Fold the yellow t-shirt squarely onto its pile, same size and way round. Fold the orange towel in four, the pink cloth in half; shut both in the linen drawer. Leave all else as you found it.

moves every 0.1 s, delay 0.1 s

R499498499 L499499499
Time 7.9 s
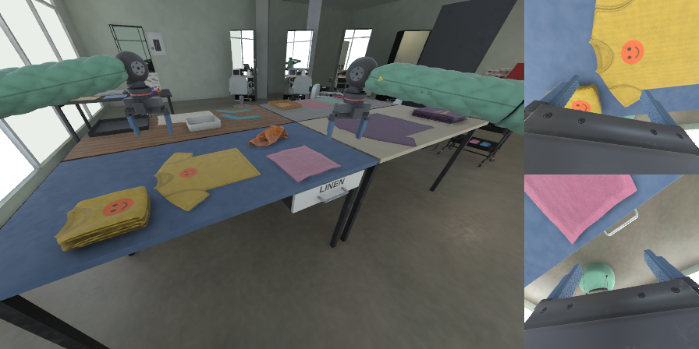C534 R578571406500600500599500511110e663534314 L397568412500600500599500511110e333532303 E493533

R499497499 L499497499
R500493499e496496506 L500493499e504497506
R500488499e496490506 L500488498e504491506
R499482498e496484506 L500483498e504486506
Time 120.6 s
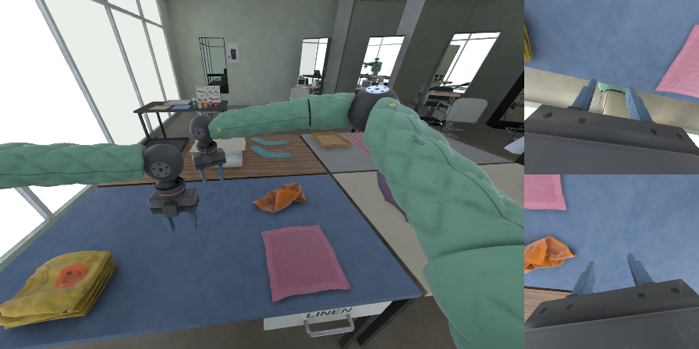C534 R452610392500600500410501456055e575534366 L441613335501600491599500510053e326541294 E493533

hold
hold
R510499505500501500500 L502499504501504500500
R521499513500503500504 L504499511501508500503
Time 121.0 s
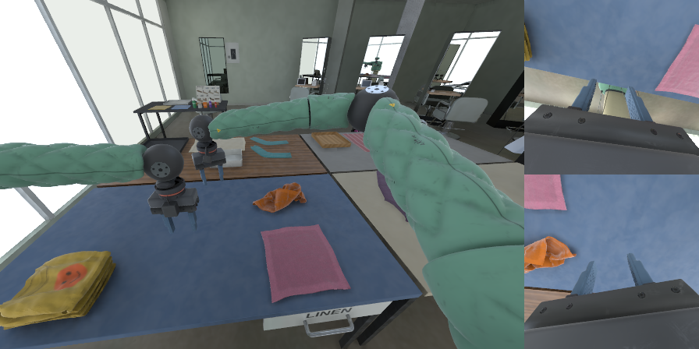C534 R451610392500600500410500456055e574533365 L441613335501600491599500510053e325541294 E493533

R532500521500504500500 L506500518501512500500
R538501527500505500503 L507501523502515500504
R540502528500506501500 L508502524502517499500
R539501527500506501500 L507503525502517499500
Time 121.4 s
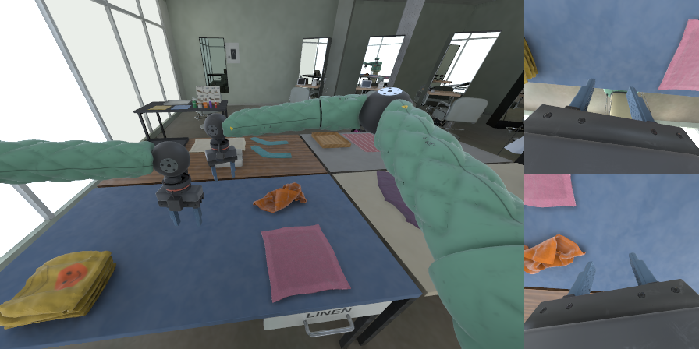C534 R464611400501600500408500461061e584535364 L443614343500600493600500493057e329541299 E493533

R535501525500506500500 L508504525503517499500e512503517
R535502525500506499505 L509504526503518499500
R535503524500506500500e513506498 L510504527503517500500
R533504523500505500500e512507498 L511505526502516500503
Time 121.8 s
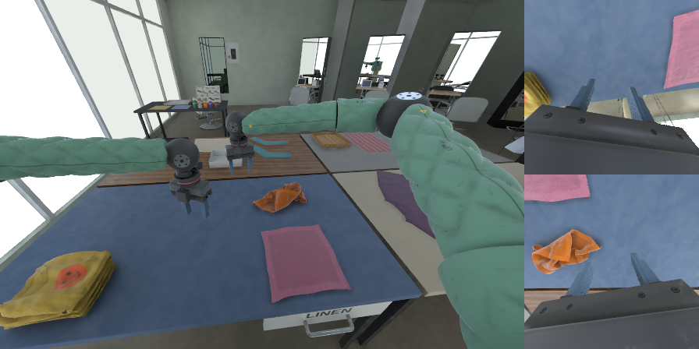C534 R479612412500600500405500470066e595537362 L446616354500600496594499467057e333542305 E493533

R533503524501506500500 L511506527502517499500
R530504522501506500504 L512506527502517499500
R528504521500506500500 L512506528502517500500
R526504520500506500500 L512506529502517500500e518507521
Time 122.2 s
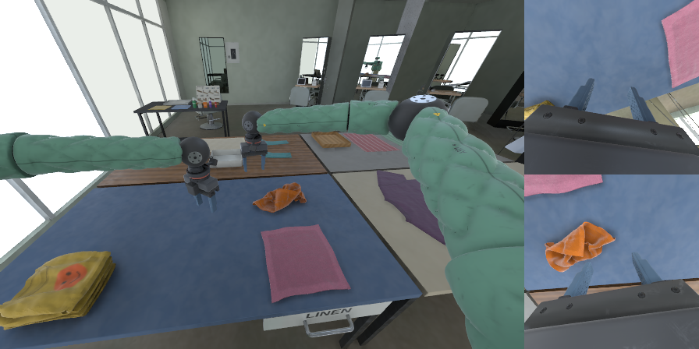C534 R493615422500600500402500479070e602539359 L450619366500600498583499444060e338545312 E493533

R526504519500507500500 L513508529502517500500e520508522
R525505518500508500500 L514509528501517500500e522509523
R524506518501508500500 L516511529500517500500e524509524
R523507518501508500500 L516512531500517500500
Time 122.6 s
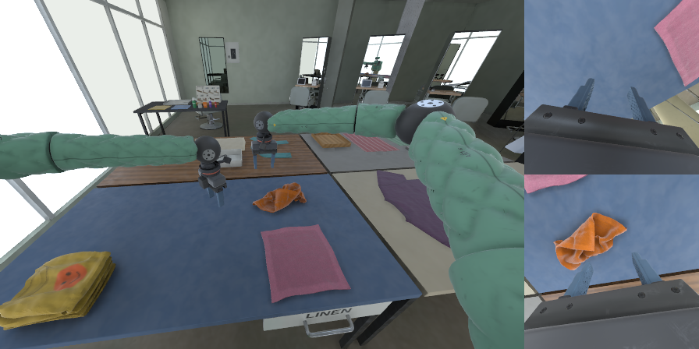C534 R504617431500600499401500489070e607541358 L456623379500600500565500424060e346547320 E493533

R522507517500507500500 L517512531501517500500
R521508517500507500500 L518514531501517500500
R519509516500508500500 L518515532501517500500
R518509515501508500500 L519516532501517500500e533515525
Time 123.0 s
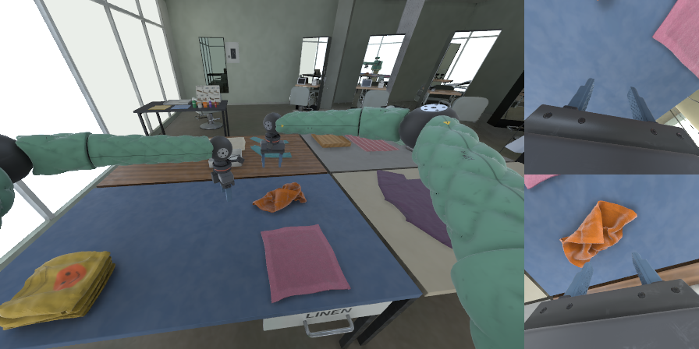C534 R514621439500600500400500500070e610544357 L463629393500600500543500410060e356550329 E493533

R517509514501508500500 L520517533501517500500e534515524
R516508513500507500500 L519516532501516499500e533517522
R512507510500506500500 L516513525500513499500
R507505507501504499500 L511508518501509500500
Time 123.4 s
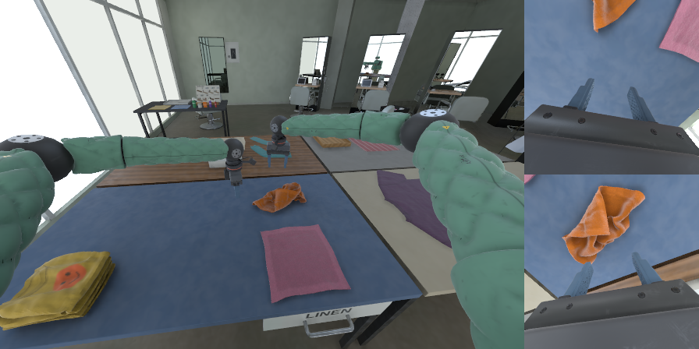C534 R520625445499600500401499511070e611547357 L471636406500600500522500402060e369555338 E493533

R503502502 L505504508501505500500
R500499499500501500500
hold
hold
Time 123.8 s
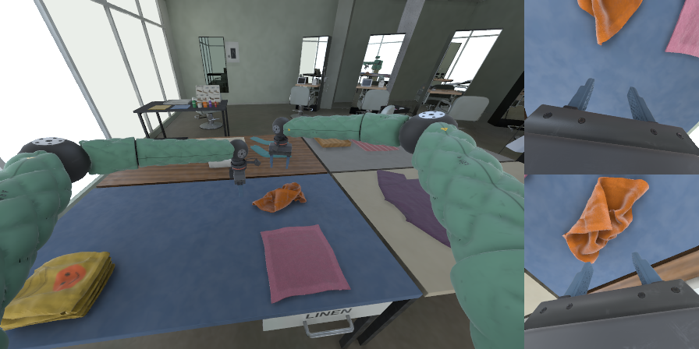C535 R523628447500600500401500516070e611548356 L475640412500600500510500400060e373558340 E493533

hold
hold
L499499500
R498498499 L497499499
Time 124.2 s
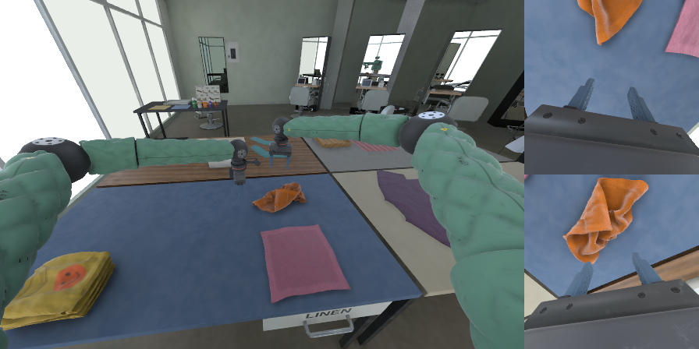C534 R523628447500600500401500517070e611548357 L475640413500600500510500400060e374558340 E493533

hold
hold
hold
hold
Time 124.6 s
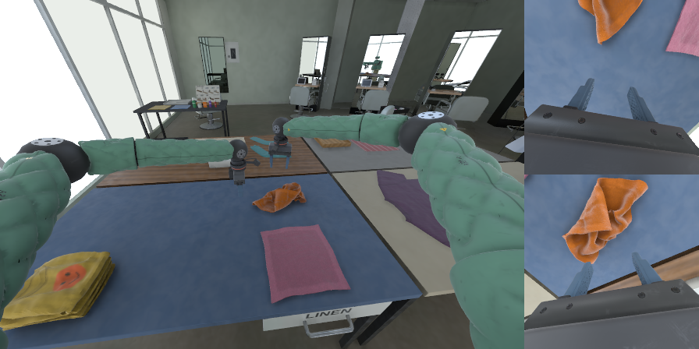C534 R523628448500600500401500516070e611548357 L475640413500600500510500401060e373558340 E493533

R500500499499497501500 L501500500
R501502499499493503496 L502502501500500499500
R501504499498489505500 L503504502500500498500
R501505499497486506494 L504504503501500498497
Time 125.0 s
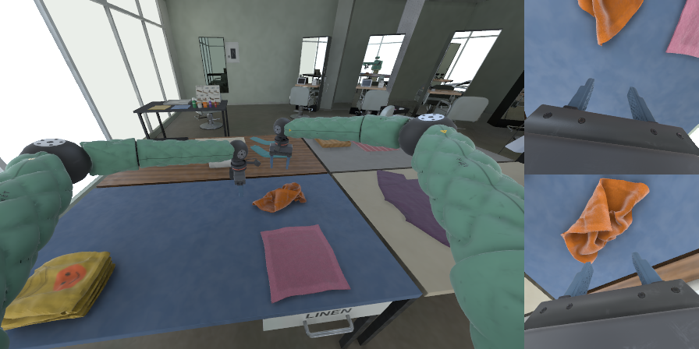C534 R524629448497600498401497510066e611549357 L475641413501600500510500401060e374559340 E493533

R501506500496485507500 L505505504501500497500
R502506500496485507500 L505505504
R501505499496485507500 L504506503500500497500
R501506499496484507495e488518506 L504505503501500497500
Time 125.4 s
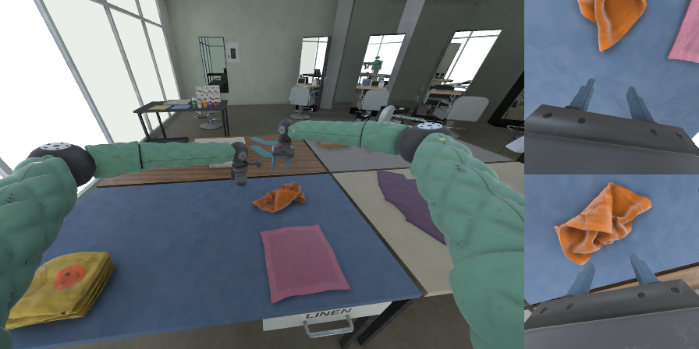C534 R524632448489599492401488490064e613555356 L477644415504600500510500401057e375561341 E493533

R501506499497485507500e486517506 L503505503501500497500
R501506499497485506500 L504504503e510511505
R501506499496485506500 L504506503500500498497e510511505
R501504500496485507496 L505502505501500497500e510507505
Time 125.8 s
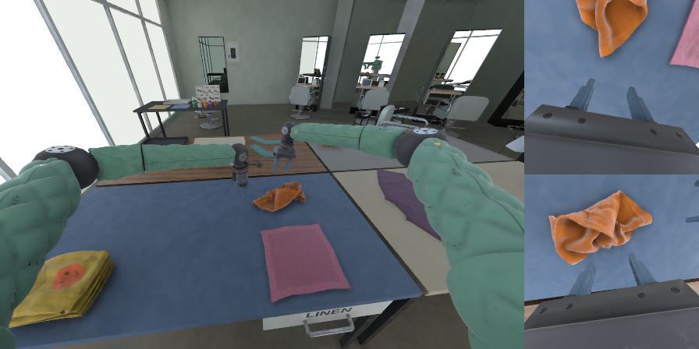C535 R525635448481596482409475466059e612559357 L480646417508600501510500400057e376564341 E493533

R502508499496485507500 L504507503500500497500e507514503
R502506499497485507500 L505505503501500497500e510514505
R501506499497485506500 L505506503501500497500
R501504500496485506495 L505503504501500497500
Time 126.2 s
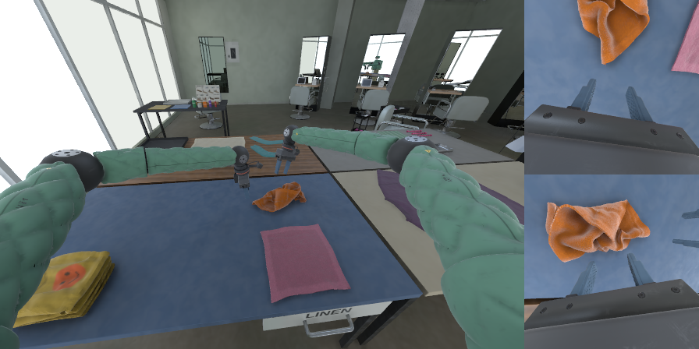C535 R526639448476593471422464448055e609566358 L482650419512599501510500400054e377567342 E493533

R501507499496485507500 L504506503500500498500
R502506500496485507500 L504506503500500498497
R501506499496485506500 L505505503500500497500
R500506499497485506496 L504505503501500497496
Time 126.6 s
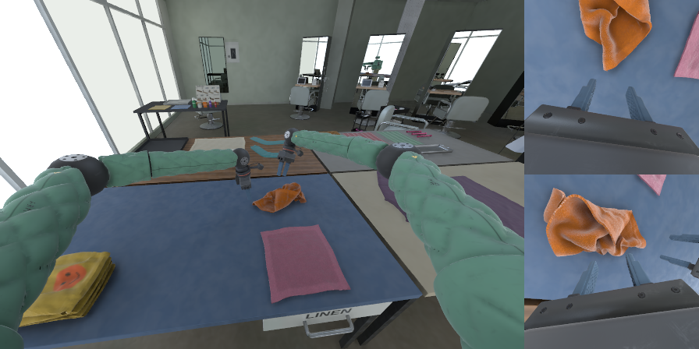C535 R527643449474588460440453435050e604571360 L485653421516599501510500400054e378570342 E493533

R501506499497485507500 L504505503501500497500
R501505499497486506500 L504505503
R501504499497488505500 L504503502500500498500
R501503498498491504500 L502501502
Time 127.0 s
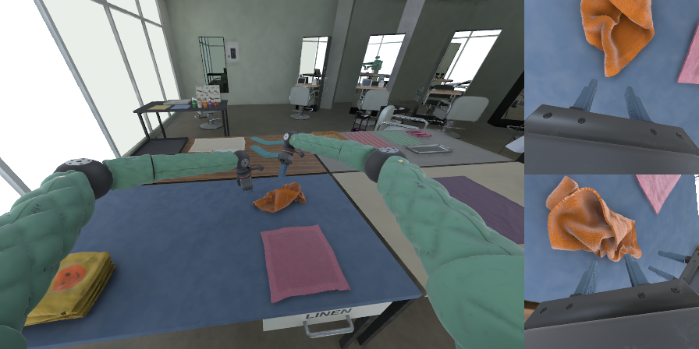C535 R528646449475584452458446427046e597576362 L487656423519598502510500400050e379573343 E493533

L500500501501500499500
R500498498500499500500
hold
hold
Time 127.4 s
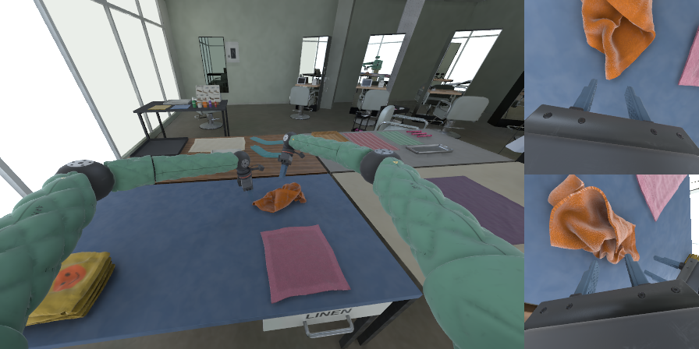C535 R528647449476582448467443425046e594577363 L487657423521598502510500400050e380575343 E493533

hold
hold
R498499496500500500497
R497500492500500499494
R496502487
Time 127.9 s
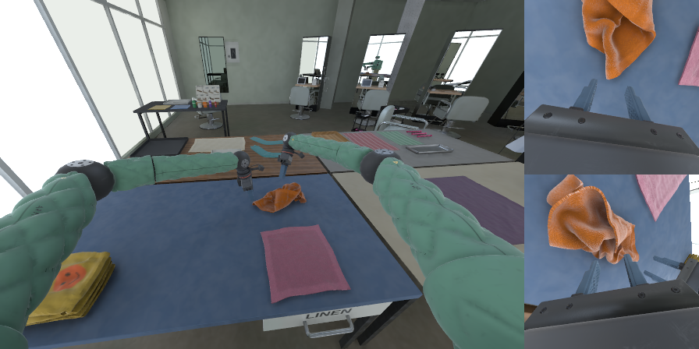C535 R528647448477582448467443425040e594577363 L487657423521598502510500400050e380575343 E493533

R496503485
R495504485
R495504486500500500495
R495504487
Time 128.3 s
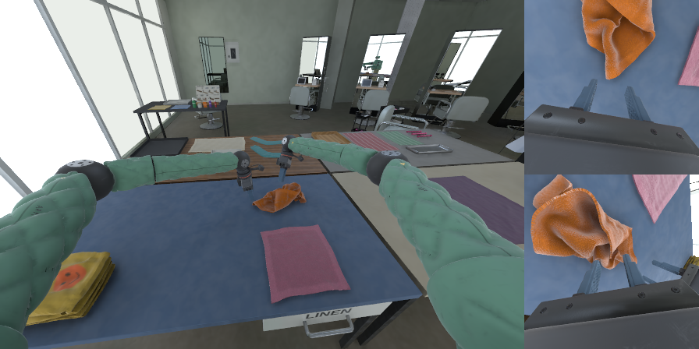C535 R526649443477582448466443425035e599578361 L487657423521598502510500400050e380575343 E493533

R495504489
R496505490
R496505490
R497506490
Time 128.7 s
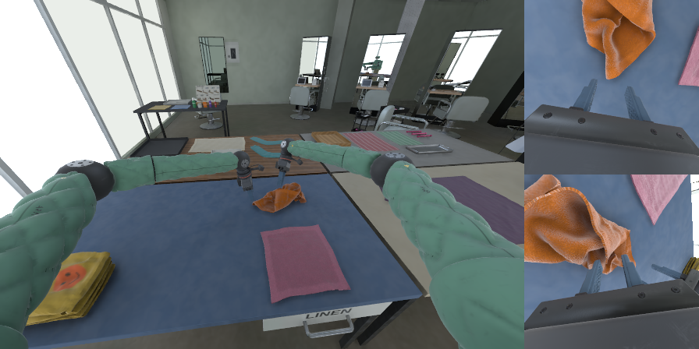C535 R524652438477582448466443425035e602579360 L487657423521598502510500400050e380575343 E493533

R497506490
R497506492500501500500
R496506492
R497506492
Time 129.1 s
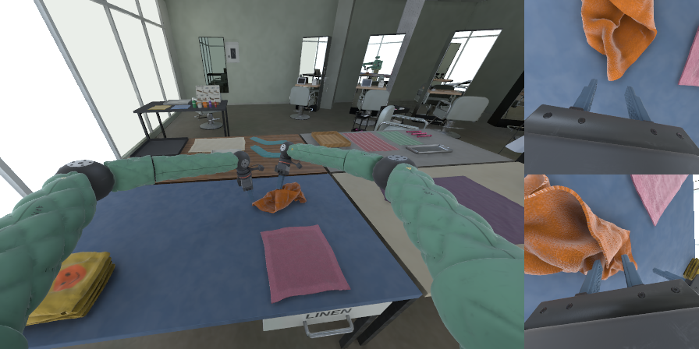C535 R523655435477582448466443425035e604581359 L487657423521598502510500400050e380575343 E493533

R497506493
R497507494
R497507495
R498506496
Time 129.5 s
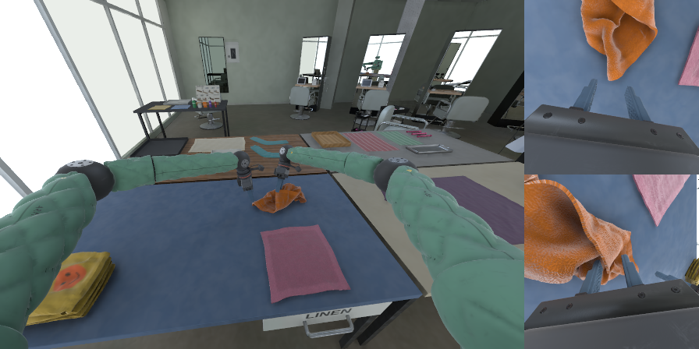C535 R522659433477582448466443425035e605583358 L487657423521598502510500400050e380575343 E493533

R499504497
R499501498
hold
hold
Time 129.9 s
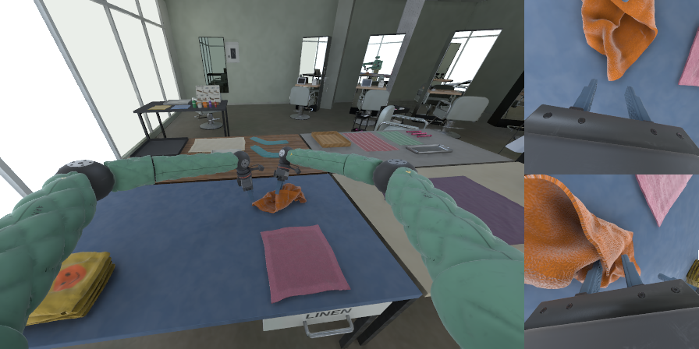C535 R522661432477582448466443425035e605584358 L487657423521598502510500400050e380575343 E493533

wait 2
R500499498 L500501498
R500500497500500500497 L501505498500500500497
R500500497 L502508498
R500500497500499501497 L502509498e509510503
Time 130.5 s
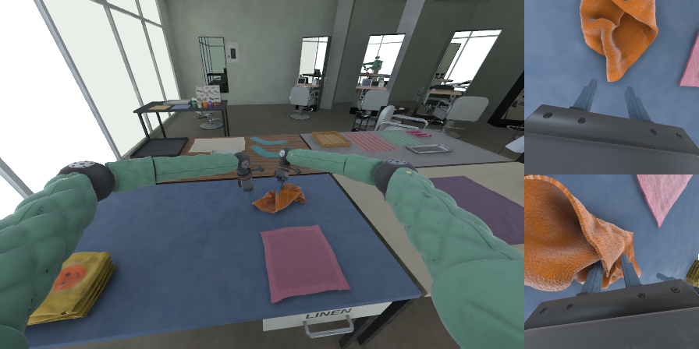C535 R522662432477582448466443426032e605584358 L488659423520598502510500400048e380575343 E493533

R500500497 L502509497e510509504
R500500498500500500494 L502507498
R500499499 L501506498
R500499499500500500493 L501507498
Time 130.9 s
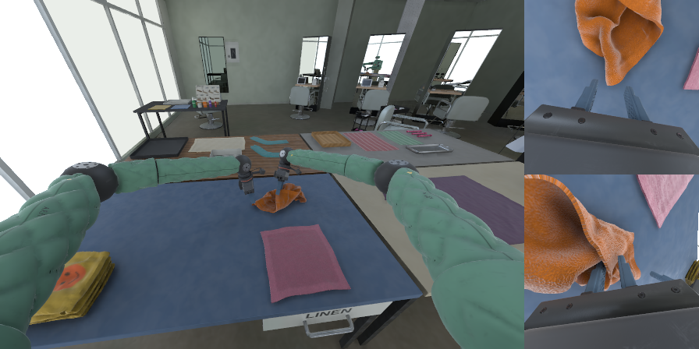C535 R522662431476582447467442425023e606584358 L489662423521598502510500400047e381576343 E493533

R500499499 L501506498
R500499499500500500493 L501505499500500500497
R500500499 L501504499500500500497
R500499500500500500497 L501504499
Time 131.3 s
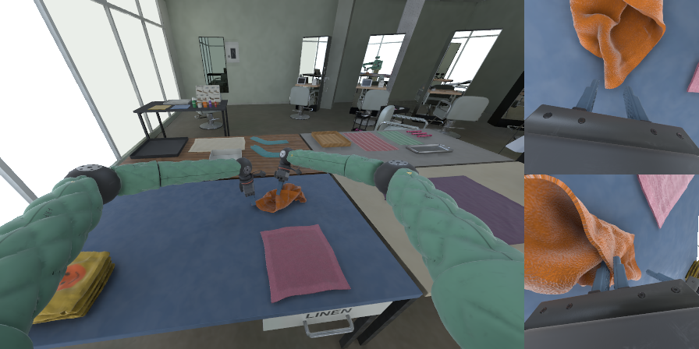C535 R522662431476582447467442425009e606585358 L489665423520598502510500400044e382578344 E493533

R500499500 L500503499
R499498500 L499502499
R499498500
R499498500 L499500499
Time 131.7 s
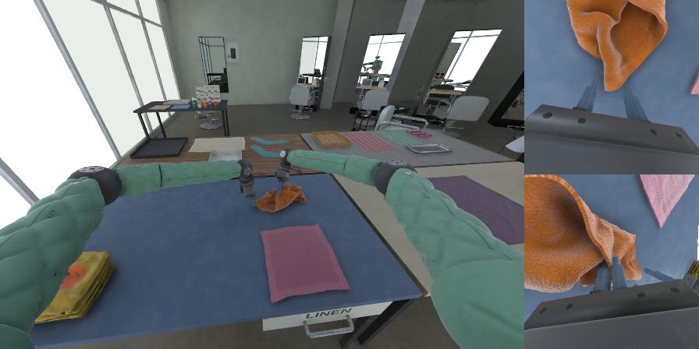C535 R523662432476582447467442425005e605585358 L490667423520598502510500400044e383580344 E493533

R500498500500500499490
hold
hold
R499499498
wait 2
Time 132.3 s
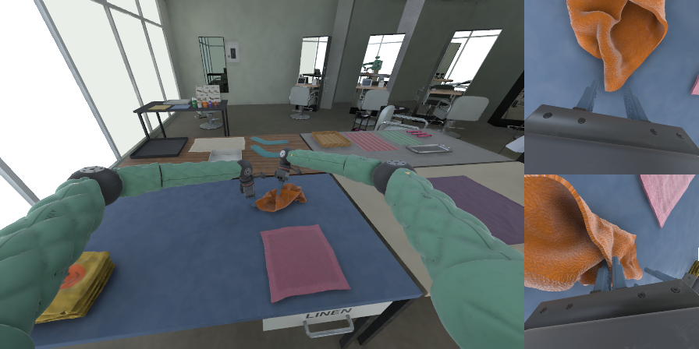C535 R523663432477582447467442426004e605585358 L490668423520598502510500400044e383580344 E493533

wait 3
R499497498 L499498498
hold
hold
L499498499
hold
hold
L500500499
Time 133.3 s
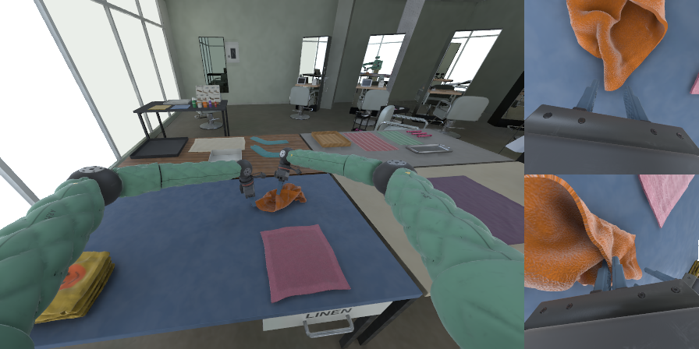C535 R523662432477582447467442426004e605585358 L490667423520598502510500400044e383580344 E493533

L500502499
L501504498
L501505499
L501505499500499499500
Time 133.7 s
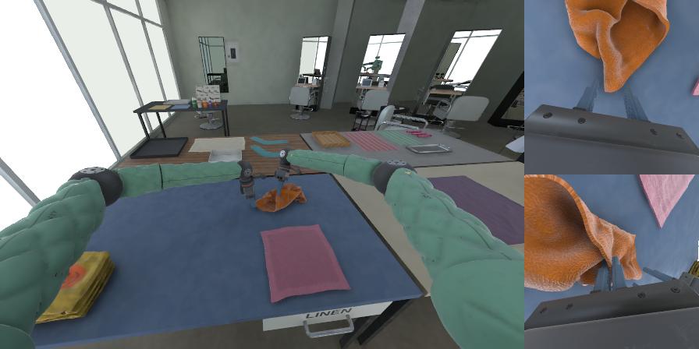C535 R523662432477582447467442426004e605585358 L490669423520598502510500400044e383581344 E493533

L501505499
L500504499500500500500e510507503
L500502499e511506504
L500500499e509506503
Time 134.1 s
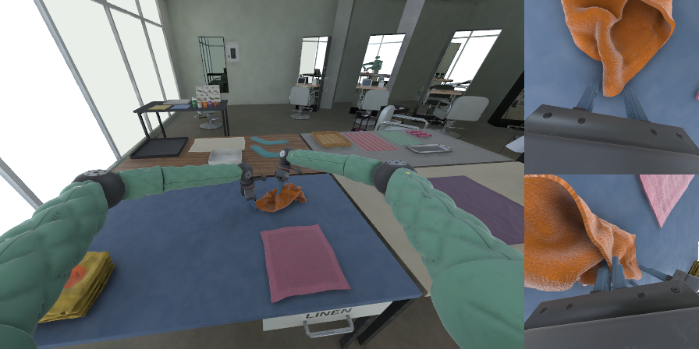C535 R523662432477582447467442426004e605585358 L491672423521598502510500401044e384583344 E493533

hold
R500498499
hold
hold
L500499498
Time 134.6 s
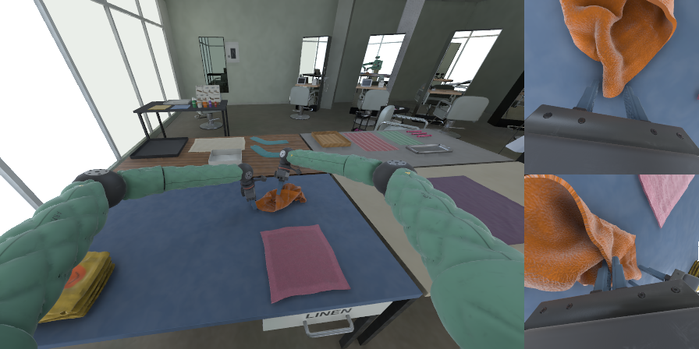C535 R523662432477582447467442426004e605585358 L491672423521598502510500401044e384582344 E493533

L500500498
L500501499
L500501499500500500496
L500500499
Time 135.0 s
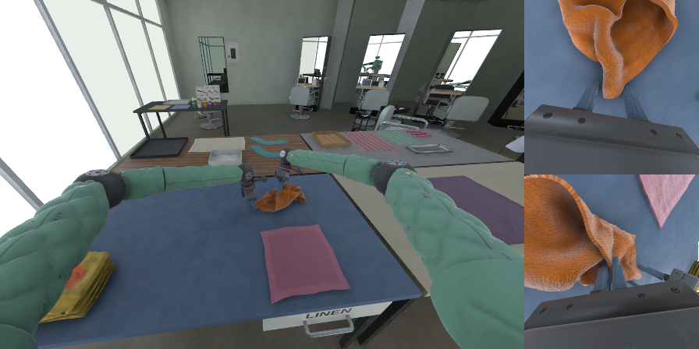C535 R523662432477582447467442426004e605585358 L491673423521598502510500401044e384583344 E493533

L499500500
L499500500
L500500499500500500495
L500501499
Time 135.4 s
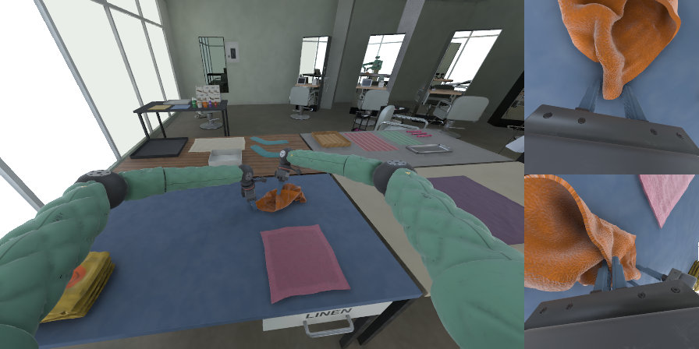C535 R523662432477582447467442426004e605585358 L491674423521598502510500401035e385583344 E493533

L500501499500500500494
L500500499
L500501499
hold
L500500499500500500495
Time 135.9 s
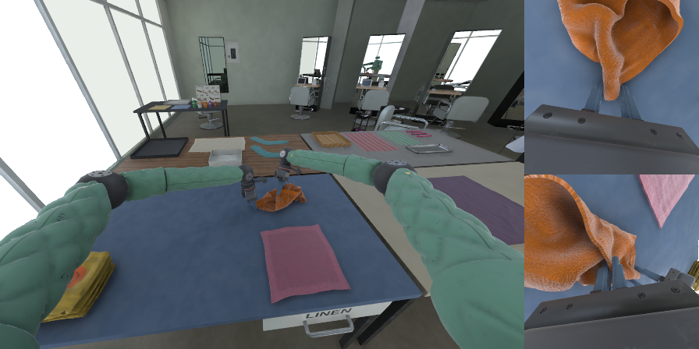C534 R523662432477582447467442425004e605585358 L491675423521598502510500401029e385584344 E493533

hold
L500501499500500499495
hold
L500500499
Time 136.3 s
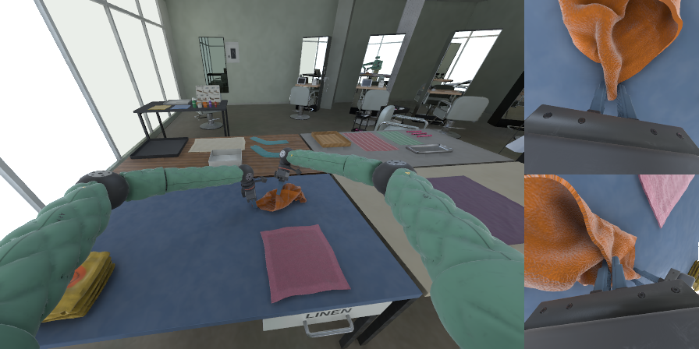C534 R523662432477582447467442426004e605585358 L491675424521598502510500401019e385584344 E493533

hold
L500500499500500500495
hold
hold
hold
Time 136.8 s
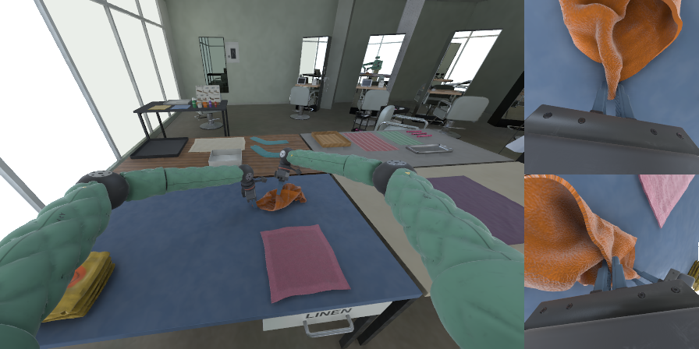C534 R523662432477582447467442426004e605585358 L491675424521598502510500401014e385584344 E493533

L500501499500500500496
hold
L500500499
hold
hold
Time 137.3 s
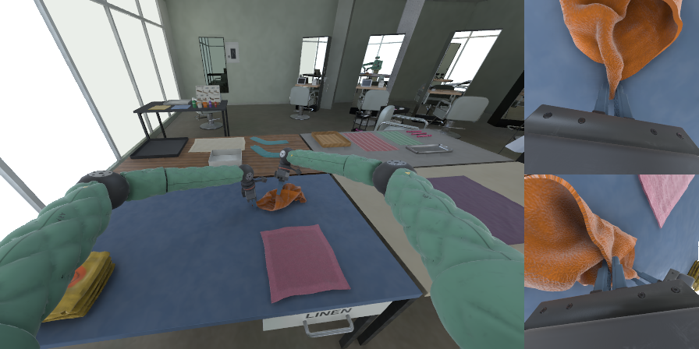C534 R523662432477582447467442426004e605585358 L491675424520598502510500401010e386584345 E493533

hold
L500500499500500499497
hold
hold
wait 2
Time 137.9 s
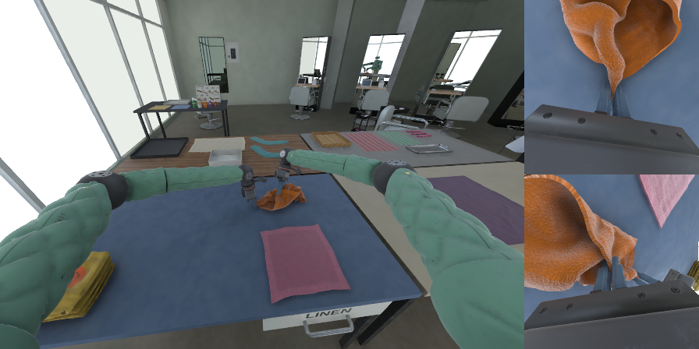C534 R523662432477582447467442426004e605585358 L491675424521598502510500401006e386584344 E493533

hold
L500501499
hold
L500500499
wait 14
L500501499
hold
L500500499
hold
hold
hold
hold
hold
hold
hold
hold
hold
L500501499
hold
L499500499
hold
hold
L500501499
hold
L500500499
hold
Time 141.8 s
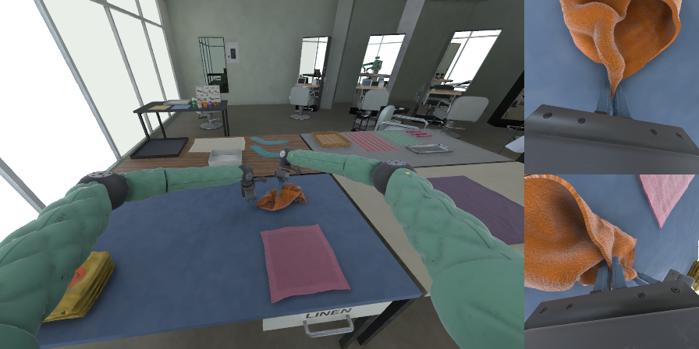C534 R523662432477582447467442426004e605585358 L491675424521598502510500401006e386584344 E493533

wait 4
L500501499
hold
L499500499
hold
hold
L500501499
hold
L500500499
hold
hold
L499501499
hold
hold
hold
R500493498501499502500 L498494499499497500500
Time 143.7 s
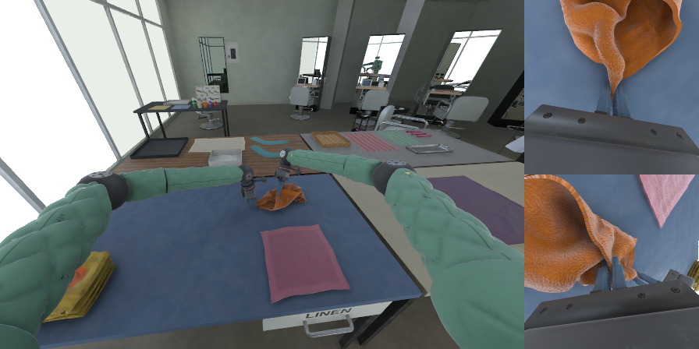C534 R523662432477582447467442426004e605585358 L491675424521598502510500401006e385585344 E493533

R501487497502498504500 L497487498499494499500
R503480496504497506500 L496478497498490498500
R504475494504496507500 L494472497498487497500
R503474494504495508500 L493469497497486497500e494493498
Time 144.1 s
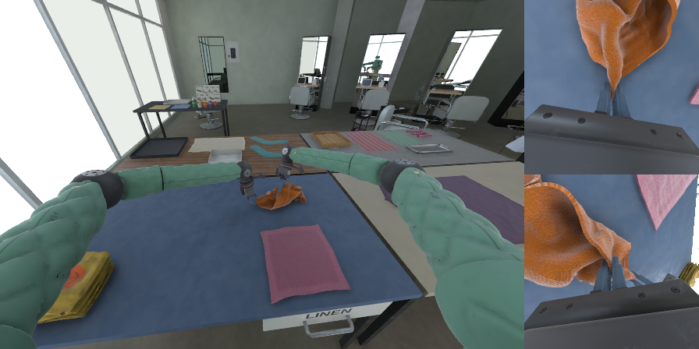C535 R524657431473582450473444422004e609583356 L490669423523597502522497402006e383583343 E493533

R503476495505495508500 L492471497497486496500e493491498
R502479495505495507500e504497499 L493475497496486496500e495496498
R502480495506495507500 L492475498495485496500e494499497
R500481495506495507500 L493475498494484496500e496498498
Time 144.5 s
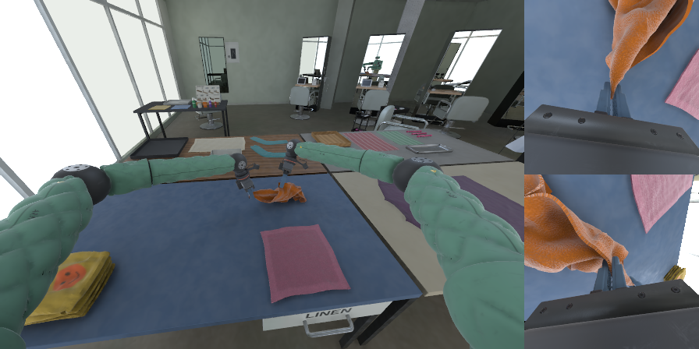C534 R525647429468583454485447416004e617580354 L487657423527596502542490410006e377577341 E493533

R501482495506495507500 L492476497495484496500
R501482495506494507500 L492477496495485496500
R501483495506494506500 L492478496495485496500
R501484495506495506500 L491477497495484495500
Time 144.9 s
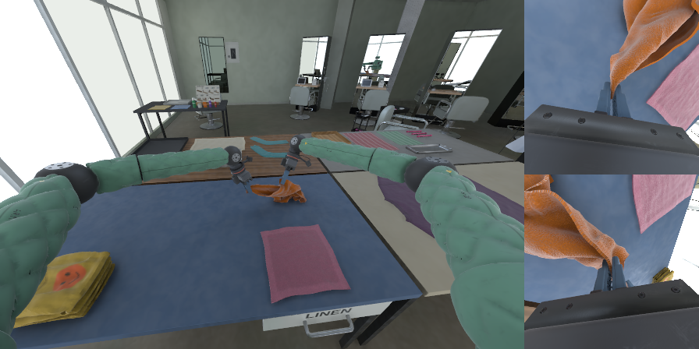C534 R526640428463583459497455411004e624578350 L484647422533595502561480423006e371574339 E493533

R500483495506495507500 L491477497495485495500
R501483495506494507500 L490478497494485496500e496496498
R501483496506494507500 L491478497494485496500e496494498
R500482496506495507500 L491477496495485496500
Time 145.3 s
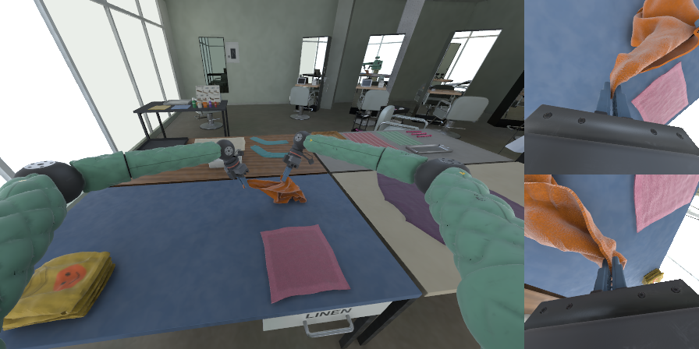C534 R526634426457583463509464407004e629578347 L480638421538592502575470441006e366571336 E493533

R500482496506495506500 L489477496495484496500
R499479496507495505500 L488475497494485496500
R498478496507495504500 L486475496494486497500
R496479496507495503500 L485476495493487497500
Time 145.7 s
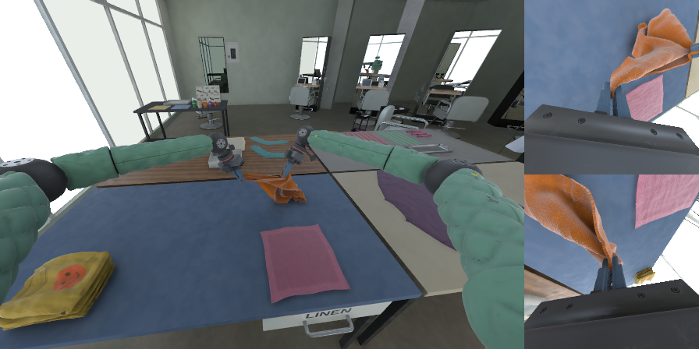C534 R526626425452582468519475405004e633577344 L476628420543590504585461463007e360567332 E493533

R493478497507495503500 L484475496493486497500e493493495
R491477496508495503500e494494505 L482474497493486497500e493491495
R489477496508495502500e493494505 L482473496493486497500
R488476496507495502500e490495507 L481474495493486497500
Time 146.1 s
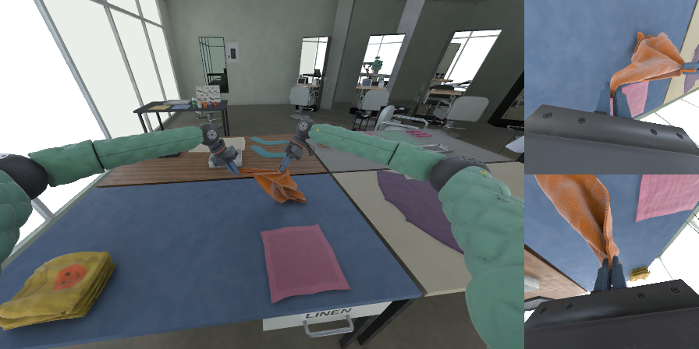C534 R522617424449582474527487405004e635574343 L471618419546589503588455485007e354563329 E493533

R487476496507494502500e490495507 L480474496493486497500
R486475496508494502500 L479473496493486497500
R485475496508495502500 L478474496493486498500
R485474496507495503500 L478473495493486498500
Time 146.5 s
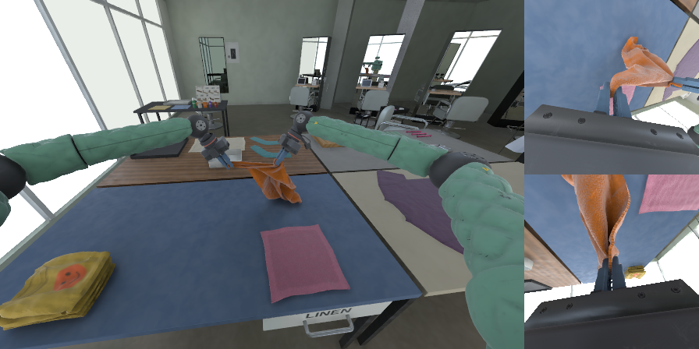C534 R515607422447582479535499406003e635571344 L464607418550587504586450509007e349559324 E493533

R484474495507495503500 L481474495493486497500
R485475495508495503500 L483474495493486497500e495492495
R486475496507495503500 L483474495493487497500e495490494
R487475496506495502500 L484474495493488498500
